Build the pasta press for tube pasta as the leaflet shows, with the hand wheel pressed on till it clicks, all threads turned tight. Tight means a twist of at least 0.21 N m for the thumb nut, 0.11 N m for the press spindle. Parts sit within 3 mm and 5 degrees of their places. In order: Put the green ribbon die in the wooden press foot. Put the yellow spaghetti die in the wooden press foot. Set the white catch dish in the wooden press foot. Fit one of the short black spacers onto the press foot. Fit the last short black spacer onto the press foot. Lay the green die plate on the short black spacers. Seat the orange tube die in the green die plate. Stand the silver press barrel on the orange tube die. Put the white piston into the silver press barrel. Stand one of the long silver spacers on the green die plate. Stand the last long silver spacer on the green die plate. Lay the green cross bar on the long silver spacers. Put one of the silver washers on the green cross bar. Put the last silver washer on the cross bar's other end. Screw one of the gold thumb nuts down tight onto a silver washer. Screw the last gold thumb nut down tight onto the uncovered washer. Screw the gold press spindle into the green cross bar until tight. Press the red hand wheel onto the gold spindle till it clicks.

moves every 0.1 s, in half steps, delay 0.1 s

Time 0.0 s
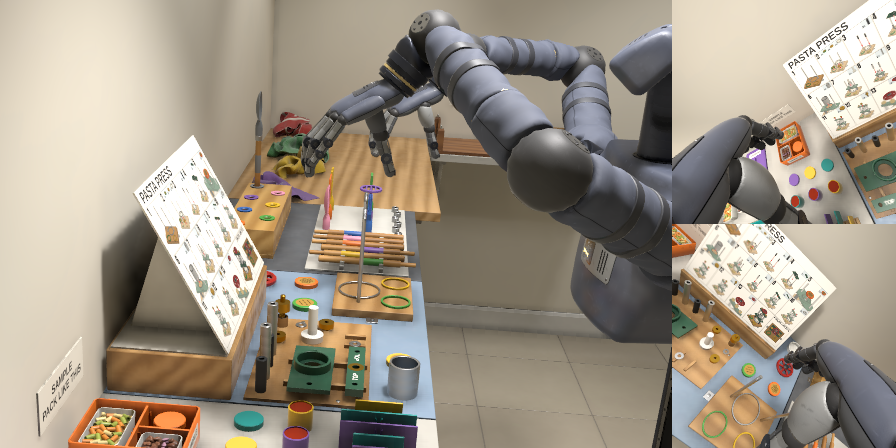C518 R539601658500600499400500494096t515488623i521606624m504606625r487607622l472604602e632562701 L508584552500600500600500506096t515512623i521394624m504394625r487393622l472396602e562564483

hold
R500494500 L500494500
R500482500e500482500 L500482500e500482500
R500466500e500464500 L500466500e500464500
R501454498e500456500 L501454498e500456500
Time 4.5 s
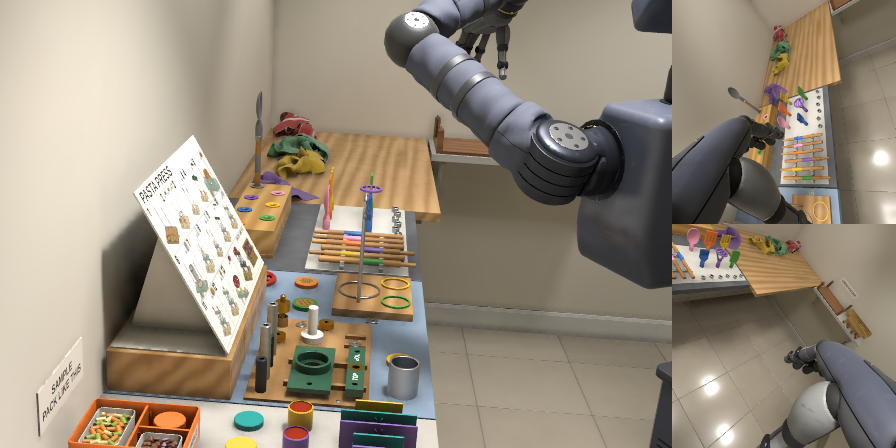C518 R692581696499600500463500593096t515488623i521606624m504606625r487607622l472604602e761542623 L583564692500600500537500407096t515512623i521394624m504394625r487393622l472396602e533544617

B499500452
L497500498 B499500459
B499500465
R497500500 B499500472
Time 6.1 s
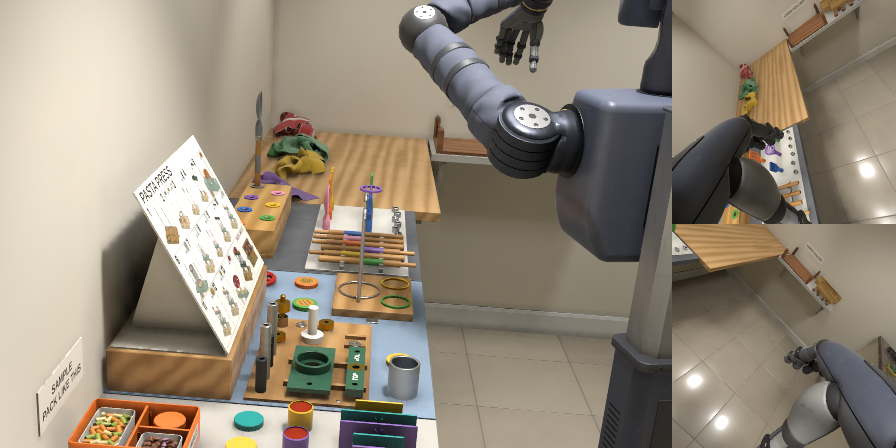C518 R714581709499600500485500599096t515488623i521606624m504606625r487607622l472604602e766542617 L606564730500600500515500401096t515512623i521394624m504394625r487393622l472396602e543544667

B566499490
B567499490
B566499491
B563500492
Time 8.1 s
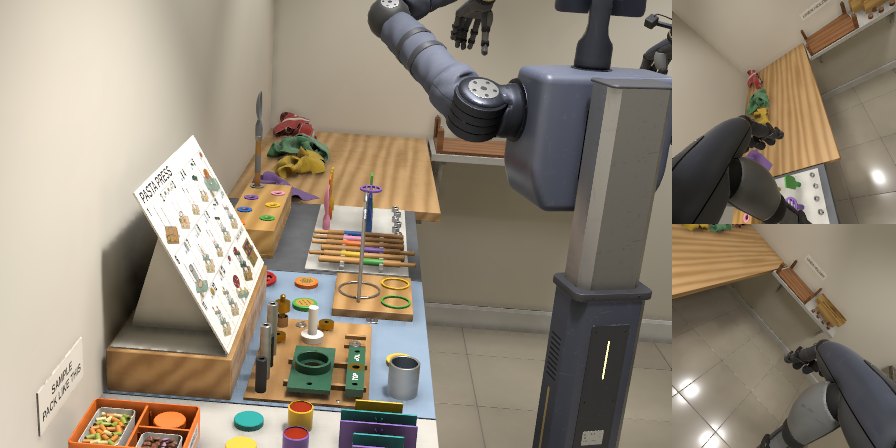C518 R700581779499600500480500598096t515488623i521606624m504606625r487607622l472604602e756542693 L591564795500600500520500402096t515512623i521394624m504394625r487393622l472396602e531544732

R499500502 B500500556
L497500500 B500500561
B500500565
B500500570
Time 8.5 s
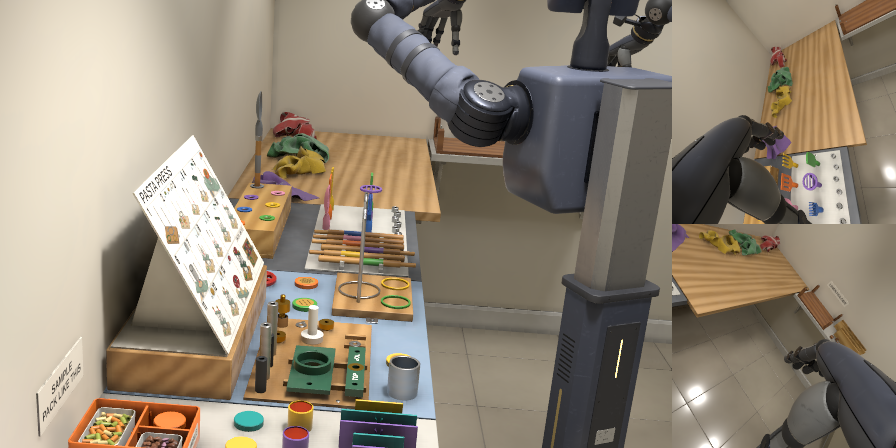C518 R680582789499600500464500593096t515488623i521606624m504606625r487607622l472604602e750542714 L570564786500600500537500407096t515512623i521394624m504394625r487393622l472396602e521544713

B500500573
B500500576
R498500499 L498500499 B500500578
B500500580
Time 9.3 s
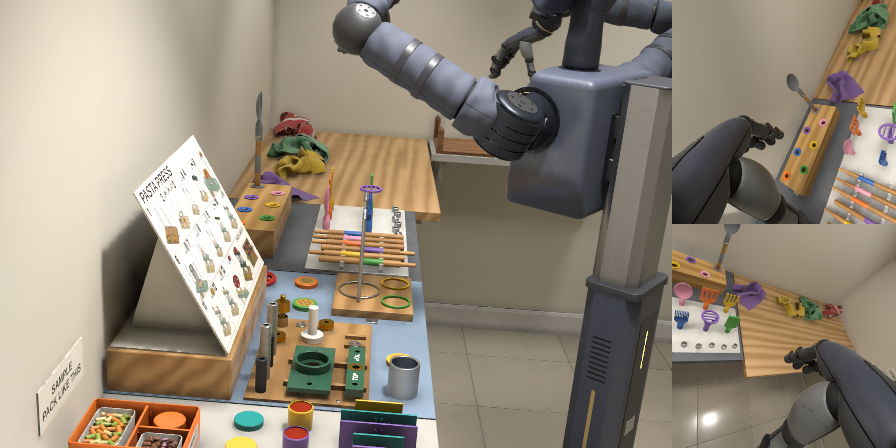C518 R613582797500600500423500564096t515488623i521606624m504606625r487607622l472604602e714542762 L519564740500600500577500437096t515512623i521394624m504394625r487393622l472396602e511544657

B500500582
B500500581
B500500578
B500500576
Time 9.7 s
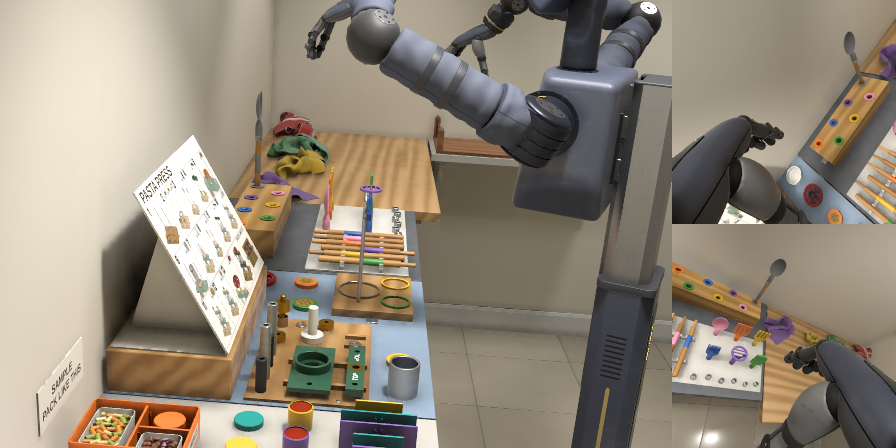C518 R581582788500600500409500542096t515488623i521606624m504606625r487607622l472604602e687541780 L504564710500600500591500458096t515512623i521394624m504394625r487393622l472396602e517545627

B500500573
B500500569
B500500565
B500500561
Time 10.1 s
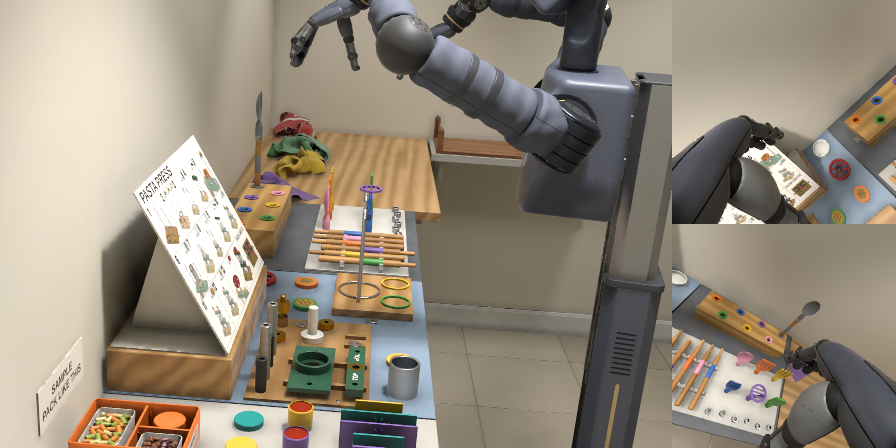C518 R555581774500600500402500521096t515488623i521606624m504606625r487607622l472604602e660541789 L497564680500600500598500479096t515512623i521394624m504394625r487393622l472396602e529545602

L502500501 B500500556
B500500550
R502500501 B500500544
B500500539
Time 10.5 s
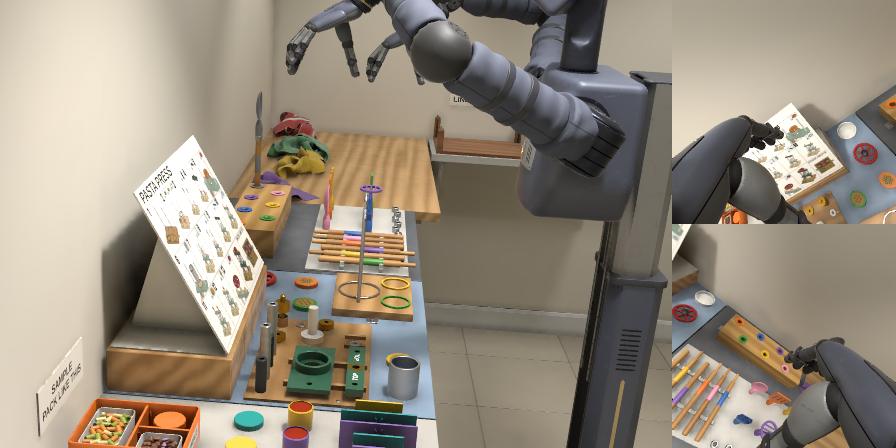C518 R538581759500600500400500505096t515488623i521606624m504606625r487607622l472604602e638541792 L497564658500600500600500495096t515512623i521394624m504394625r487393622l472396602e542545585

B500500533
R502500501 B500500526
L500500503 B500500519
B500500513
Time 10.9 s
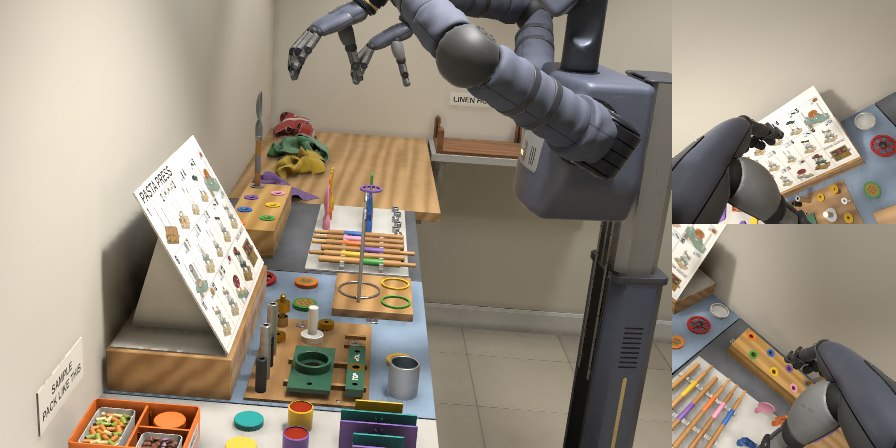C518 R530581750500600500400500495096t515488623i521606624m504606625r487607622l472604602e625542792 L498564645500600500600500505096t515512623i521394624m504394625r487393622l472396602e550545576

R503500502
hold
hold
R500500500
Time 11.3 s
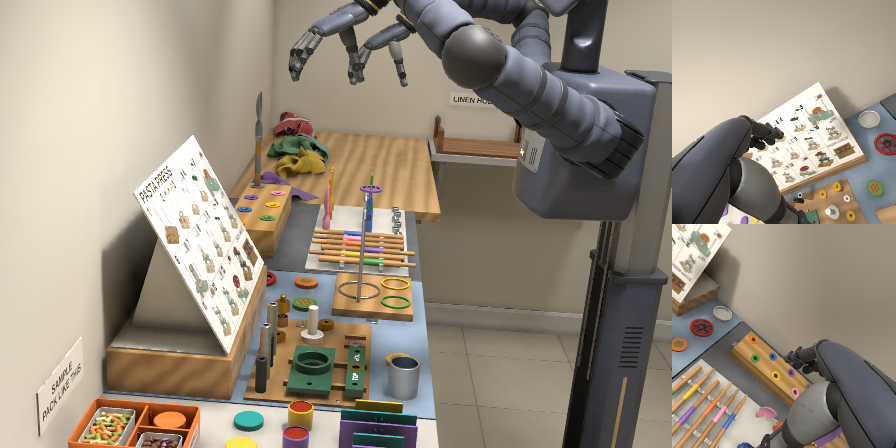C518 R529581749500600500400500494096t515488623i521606624m504606625r487607622l472604602e622542792 L499564643500600500600500507096t515512623i521394624m504394625r487393622l472396602e553544575

hold
hold
hold
R500502503
R500508510497504500500e501516508
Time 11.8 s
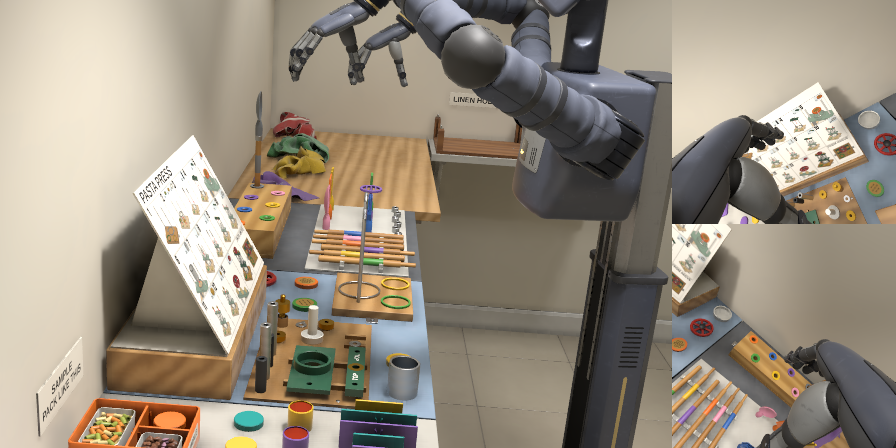C518 R529581749500600499400500494096t515488623i521606624m504606625r487607622l472604602e622542792 L499564643500600500600500506096t515512623i521394624m504394625r487393622l472396602e552544575

R499516517493508500500e501530516
R499524522491510498500e499542522
R497530523488512499500e495554524
R495540519487512497500e488566526
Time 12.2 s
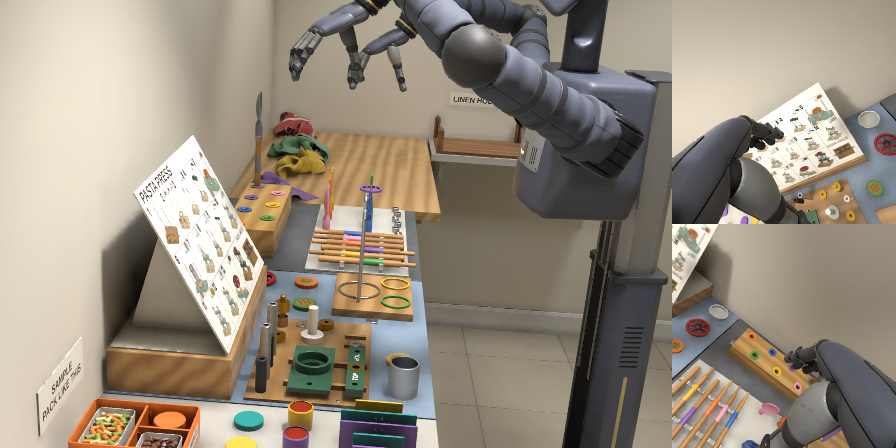C518 R529586753500600494400500500096t515488623i521606624m504606625r487607622l472604602e622548795 L499564643500600500600500506096t515512623i521394624m504394625r487393622l472396602e552544575

R489548511486512495500e477574527
R483552502486512495500e466578524
R477556490489510494500e454578520
R472556474492506494500e442576516
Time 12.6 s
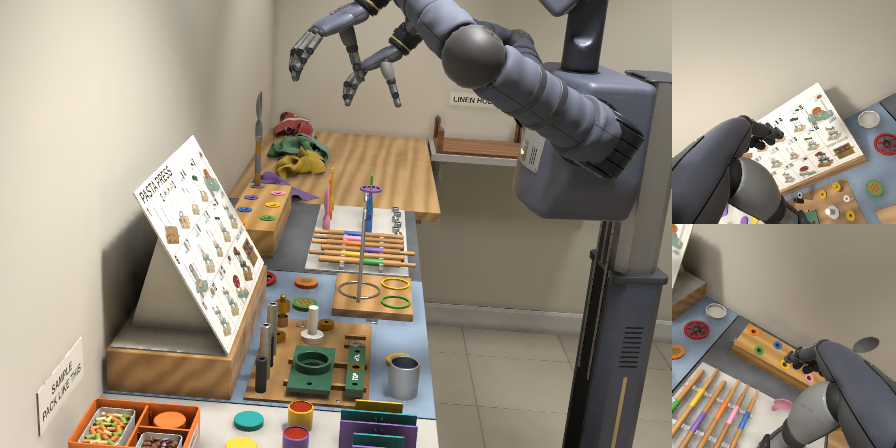C518 R526596754503598483400504509096t515488623i521606624m504606625r487607622l472604602e618564801 L499564643500600500600500506096t515512623i521394624m504394625r487393622l472396602e552544575

R468552460495502494500e427570510
R466544449
R465538440502498497500e413546492 Le501500498
R466530436507496498500e408532485
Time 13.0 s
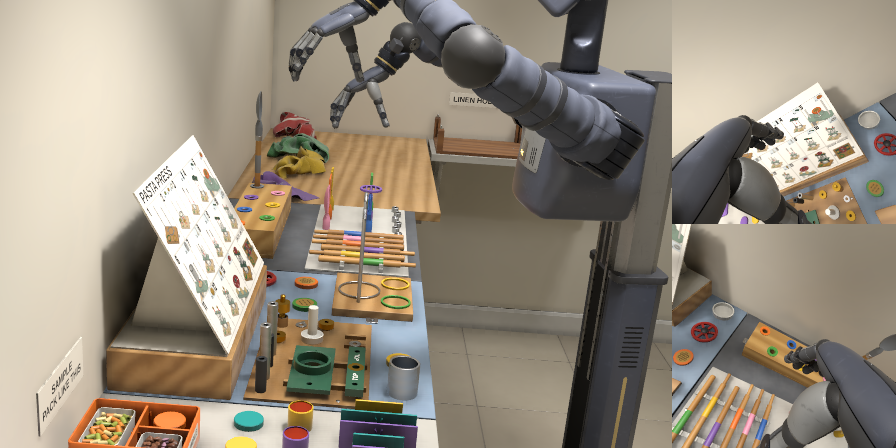C518 R519608745506598480401509510096t515488623i521606624m504606625r487607622l472604602e603579803 L499564643500600500600500506096t515512623i521394624m504394625r487393622l472396602e552545575

R466516436512496501500e410514479 Le500496500
R469514438515496504500e417504477
R473504444515496507500e427494474 Le502500501
R479500451514498508500e437488474
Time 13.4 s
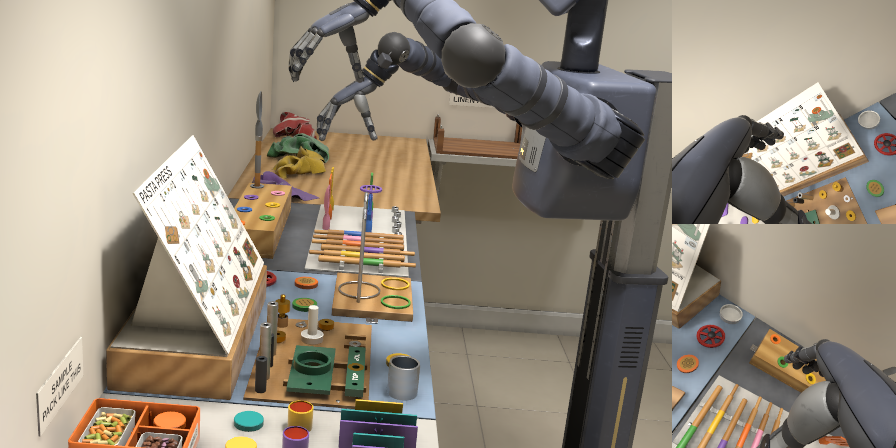C518 R512612731506599489401507508096t515488623i521606624m504606625r487607622l472604602e583583798 L499564643500600500600500506096t515512623i521394624m504394625r487393622l472396602e552544575

R484498462512498507500e447486477
R488496470511498506500e460484480 Le500500500
R490496480509498504500e472484484
R494498488
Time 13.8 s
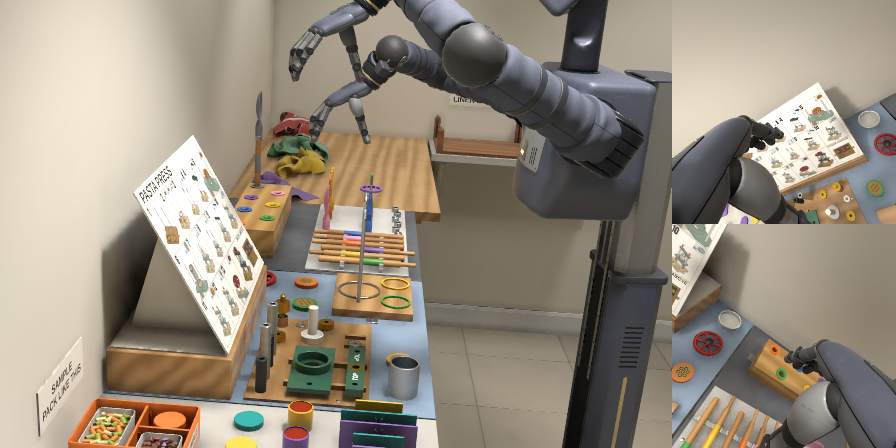C518 R508611723501600498400501507096t515488623i521606624m504606625r487607622l472604602e571580793 L499564643500600500600500506096t515512623i521394624m504394625r487393622l472396602e553544575

R498498496502500501500
hold
hold
hold
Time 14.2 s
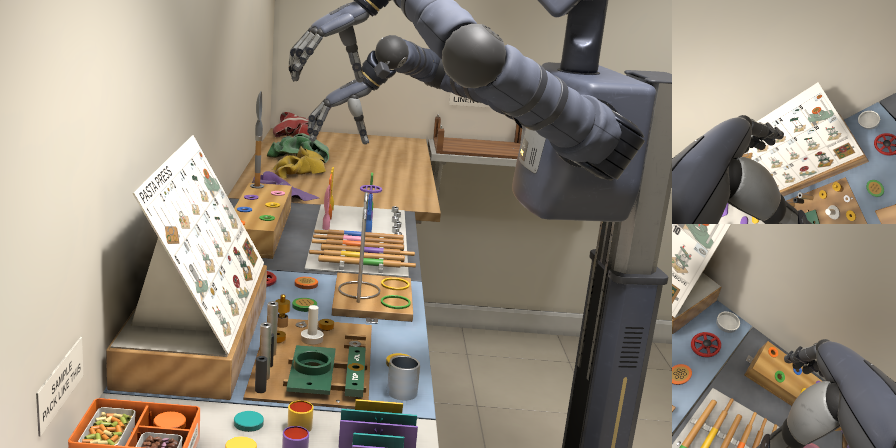C518 R507611723500600500400500506096t515488623i521606624m504606625r487607622l472604602e569579792 L499564643500600500600500506096t515512623i521394624m504394625r487393622l472396602e553544575

hold
Rr500499500
Ri501500500m501500500r500482501l500495503
Ri502500500r501452490l503467506
Ri502500500m502500500r502439461l507440489
Rr502458450l507444459
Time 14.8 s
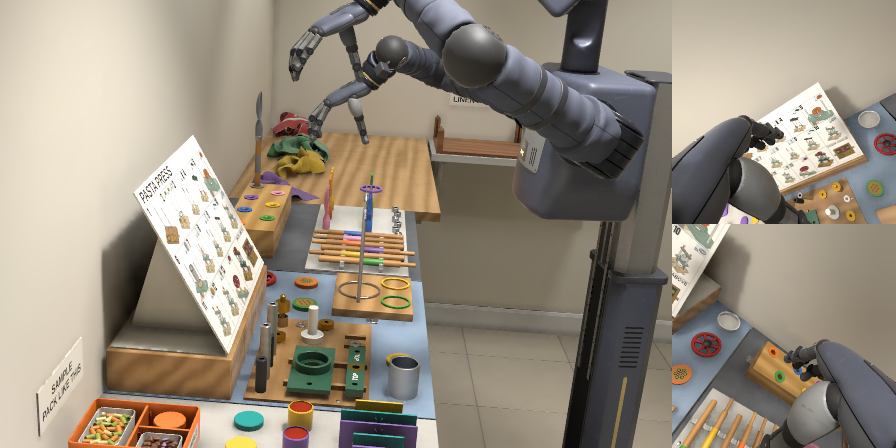C518 R507611723500600500400500506096t515488623i522605624m505606625r488582621l473593608e569579792 L499564643500600500600500506096t515512623i521394624m504394625r487393622l472396602e553544575

Rl502473455
Rr501498482l501496474
hold
R501502498t500503501i500494501m500497500r500500495l501500496 L501502498
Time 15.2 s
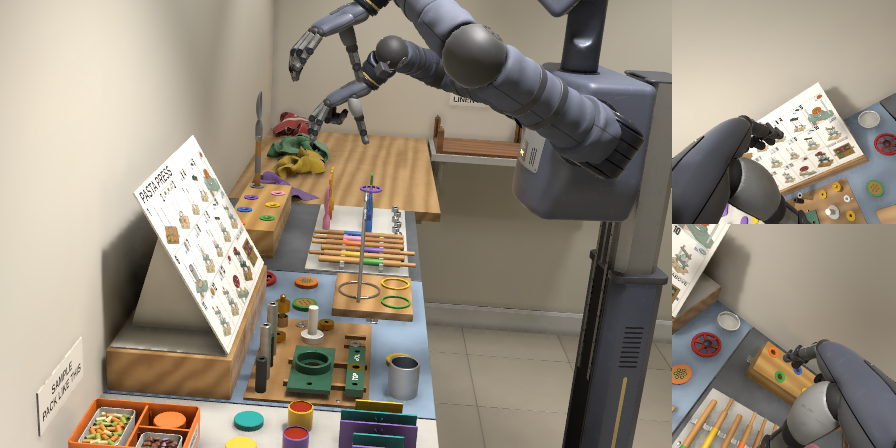C518 R507611723500600500400500506096t515488623i523606624m506606625r490540571l478539564e569579792 L499564643500600500600500506096t515512623i521394624m504394625r487393622l472396602e553544575

R498510486500498500500t500511501i500485501m500488500 L503512492
R493520472500496500500t500511501i501486501m500488500 L506528482
R490532457500486500500t500512500i501490500m500488500l500500499 L511548466500502500500
R488542443500474500500t500506500i500496500m500495500 L515566454500504500500
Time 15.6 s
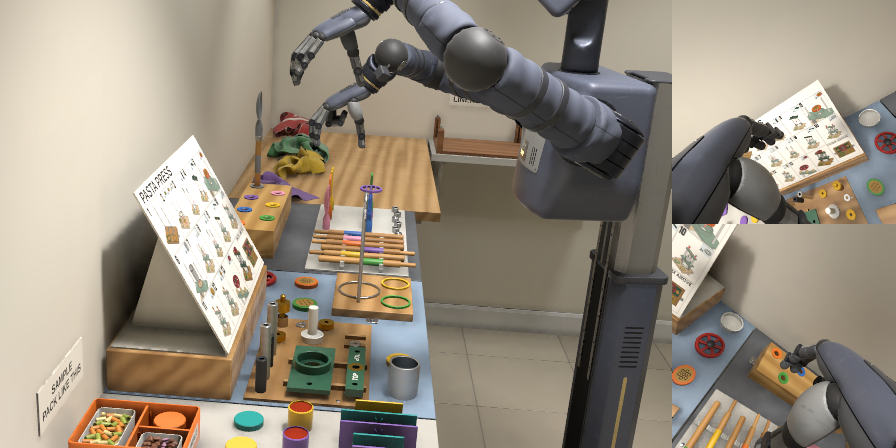C518 R507612721500600500400500505086t515495625i523594626m506598625r490540566l479539561e567580790 L499566642500600500600500506096t515512623i521394624m504394625r487393622l472396602e553546572

R486548436500468500500t500505500i500498500m500495500 L517576448500504500500
R485550433499466502500t500504500m500498500 L519580446500504500500
R485552433499466502500t500513500i500495500m500494500r500500498l500501498 L519582449501506498500
R487552435499464502500t500504500i500499500m500498500r501500500l500500499e468516470 L519584449501506498500
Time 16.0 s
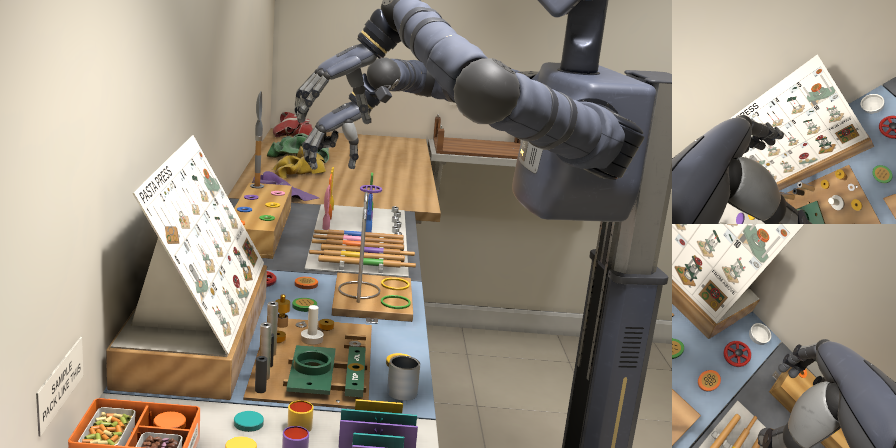C518 R504623706500600500402500482069t515505624i524588626m506589625r490540566l479539560e560585785 L503583631499600500600501503096t515512623i521394624m504394625r487393622l472396602e557556559

R487552435499464502500t500498500i500501500r500500501e469520468 L517584448500504500500
R487550435499466502500e468526466 L519582449500504500500
R487554435500466500500e466526462 L518582451500506500500
R486554436500466500500 L518586451498506499500
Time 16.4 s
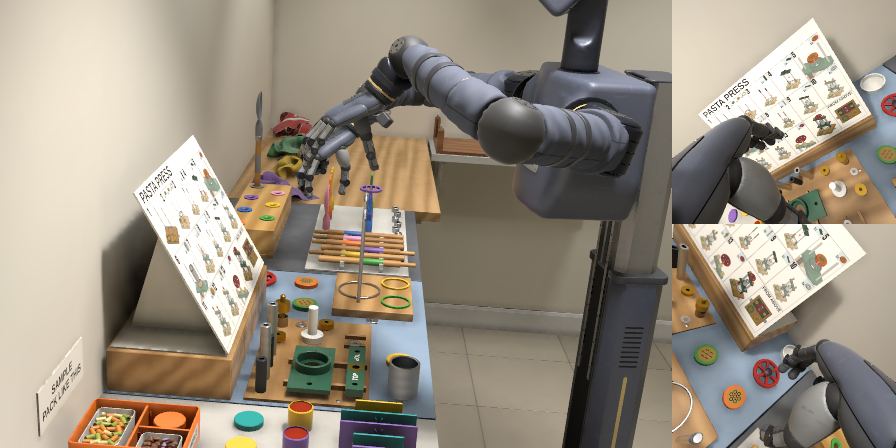C518 R501635692500600500410500457064t515508625i524587626m506587625r490540566l478539559e553589778 L507602620500600501600500500096t515512623i521394624m504394625r487393622l472396602e565568546

R486554436499466502500 L516586452500504500500
R487556437499464502500 L516586457500504500500e548534466
R486556439499464502500e473524457 L514584463500504500500
R486556439499466502500 L510578470500504500500
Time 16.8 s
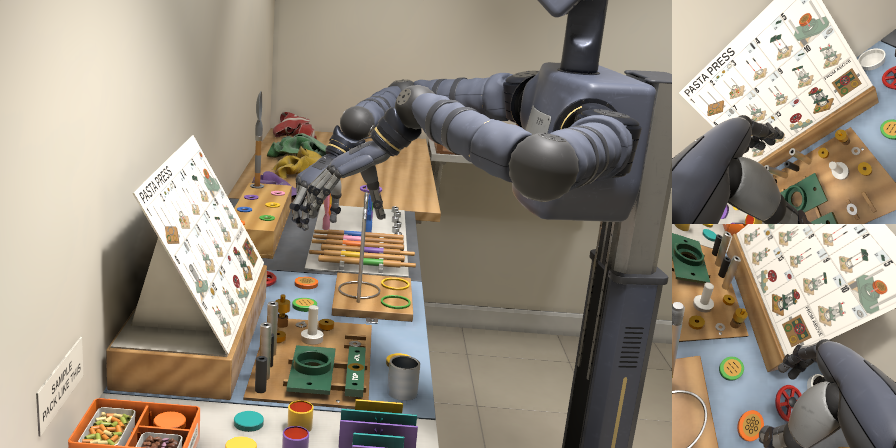C518 R498647677500600500425500434066t515507624i524587626m506587625r490540566l478539559e545596769 L511621609500600500600500496096t515512623i521394624m504394625r487393622l472396602e576577537

R487558442497466500500 L507562480
R490564444498466499500 L504542491
R489564451499470502500 L501520498
R492564458499474502500
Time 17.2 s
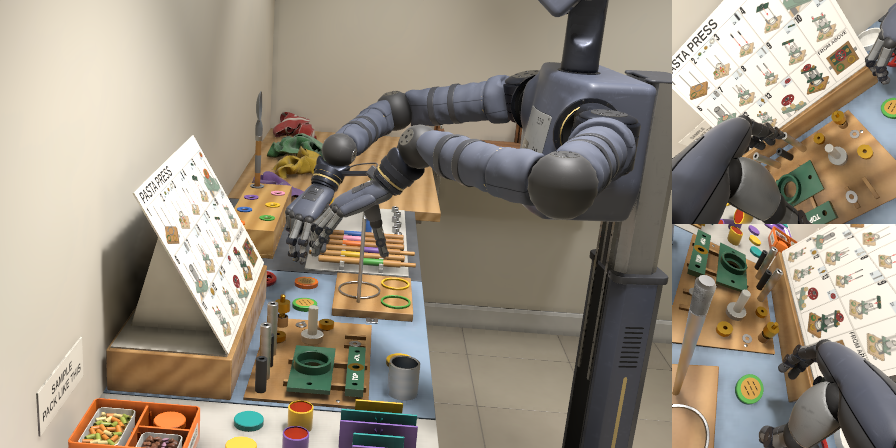C518 R495661664500600499445500417066t515507624i524587626m506587625r490540566l478539559e540601758 L513635604500600500600500494096t515512623i521394624m504394625r487393622l472396602e581582534

R493552472500484500500
R497538488 L500498500
R499520494
R500506500499500502500
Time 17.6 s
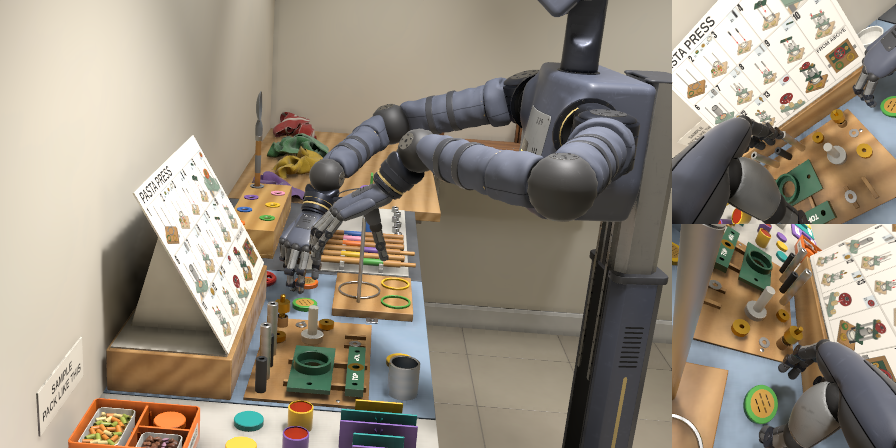C518 R493671657500600499456500410066t515507624i524587626m506587625r490540566l478539559e538607750 L513636604500600500600500494096t515512623i521394624m504394625r487393622l472396602e581582534

hold
hold
R500510500
R502524501
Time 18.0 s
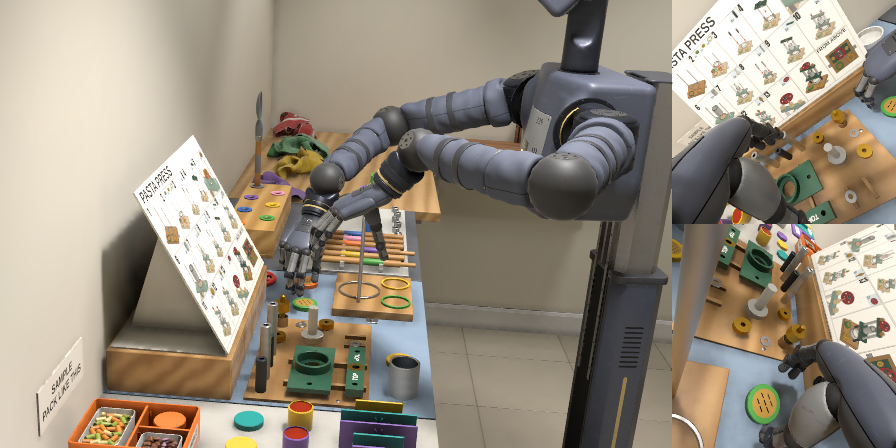C518 R493673657500600499456499410066t515507624i524587626m506587625r490540566l478539559e538608750 L513636604500600500600500494096t515512623i521394624m504394625r487393622l472396602e581582534

R502536501e502510494
R499540502
R500532500
R500522500
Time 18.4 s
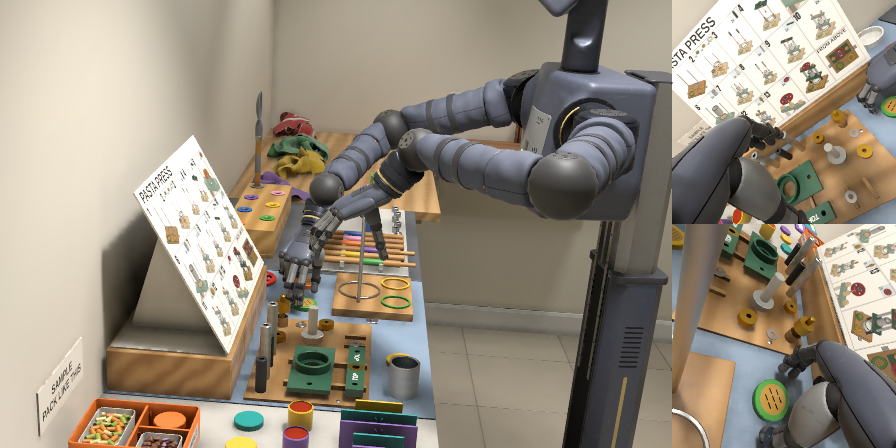C518 R493680658500600499456499410066t515507624i524587626m506587625r490540566l478539559e539611748 L513636604500600500600500494096t515512623i521394624m504394625r487393622l472396602e581582534

hold
R502504501
hold
hold
hold
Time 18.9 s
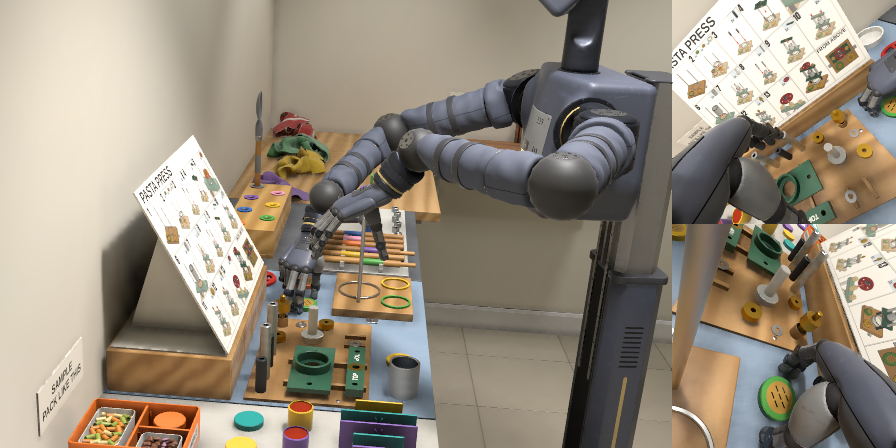C518 R493683657500600499456499410066t515506624i524587626m506587625r490540566l478539559e539612747 L513636604500600500600500494096t515512623i521394624m504394625r487393622l472396602e581582534

R499506502
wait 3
Rt500505500i500496500m500495500
hold
Ri500496500m500495500
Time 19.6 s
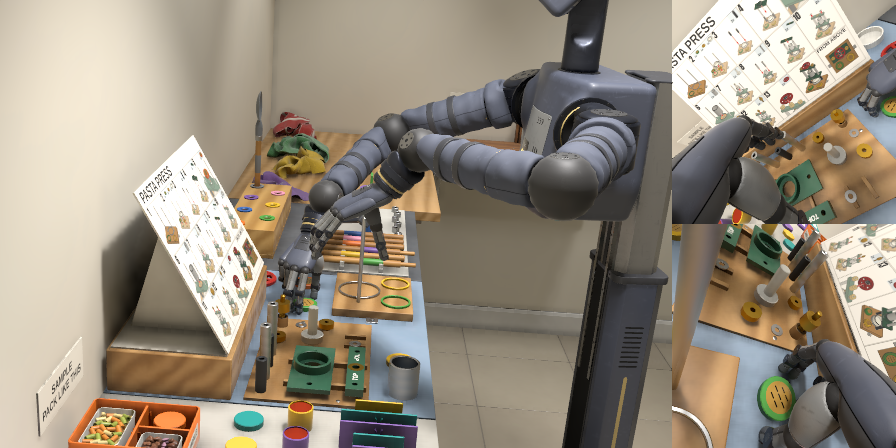C518 R493683657500600499456499410066t515506624i524587626m506587625r490540566l478539559e539612747 L513636604500600500600500494096t515512623i521394624m504394625r487393622l472396602e581582534

Rt500505500i500496500m500495500
Rt500505500i500496500m500495500
Rt500505500i500495500m500495500
Rt500506500i500495500m500495500
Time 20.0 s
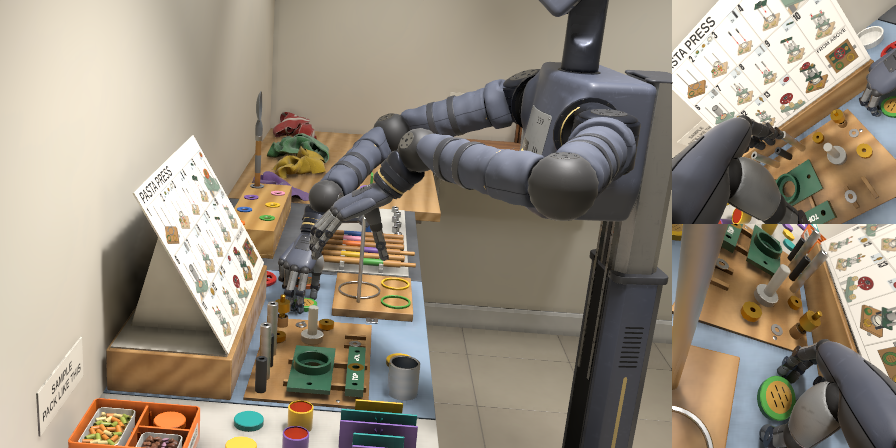C518 R493683657500600499456499410058t515508624i524582626m506580625r490540566l478539559e539612747 L513636604500600500600500494096t515512623i521394624m504394625r487393622l472396602e581582534

Ri500495500m500495500
R502506501t500506500i500495500m500495500
Ri500494500m500495500
Rt500501500i500494500m501500500
